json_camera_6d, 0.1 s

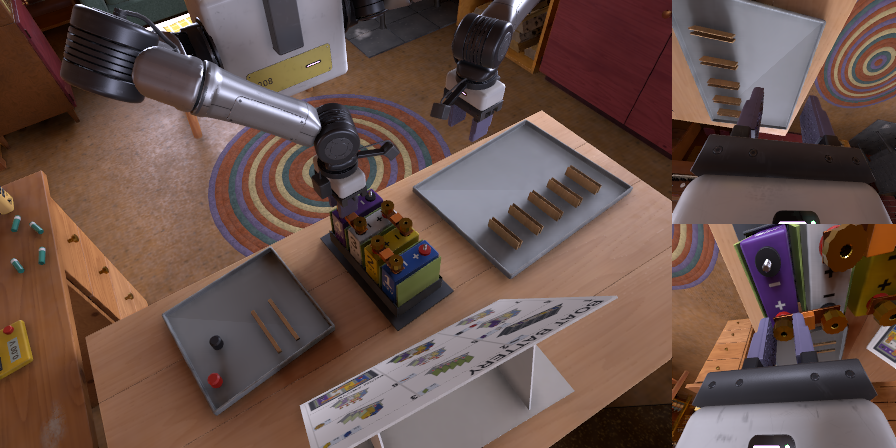R 14 -40 853, 10 61 79, 53 64 -56, 23. L 254 -192 864, 10 61 79, -56 -62 55, 47. Base. Camera 799, -10 -61 -79
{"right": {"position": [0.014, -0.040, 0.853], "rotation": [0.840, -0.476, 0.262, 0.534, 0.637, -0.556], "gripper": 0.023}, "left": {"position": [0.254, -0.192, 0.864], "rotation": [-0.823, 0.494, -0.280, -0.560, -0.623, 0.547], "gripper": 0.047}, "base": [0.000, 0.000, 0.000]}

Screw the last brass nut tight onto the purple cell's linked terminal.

{"right": {"position": [0.013, -0.039, 0.853], "rotation": [0.844, -0.470, 0.257, 0.527, 0.641, -0.558], "gripper": 0.033}, "left": {"position": [0.254, -0.192, 0.863], "rotation": [-0.823, 0.494, -0.280, -0.560, -0.623, 0.547], "gripper": 0.047}, "base": [0.000, 0.000, 0.000]}
